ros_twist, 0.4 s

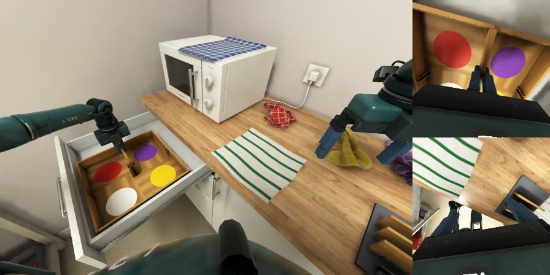R 361 -255 348, 0 -1 -100, 1 -100 1, 110. L 516 442 95, 0 0 -100, 75 -66 0, 7. Base. Head 8 42. Camera 112 12 583, 73 10 -67, 14 -99 0

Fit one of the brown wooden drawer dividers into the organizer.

right_twist: {linear: {x: 0.000, y: 0.000, z: 0.000}, angular: {x: 0.00, y: 0.00, z: 0.00}}
right_gripper: {position: 0.110}
left_twist: {linear: {x: 0.000, y: 0.000, z: -0.025}, angular: {x: 0.00, y: 0.00, z: 0.00}}
left_gripper: {position: 0.000}
cmd_vel: {linear: {x: 0.000, y: 0.000}, angular: {z: 0.000}}
head: {pan: 0.00, tilt: 0.00}
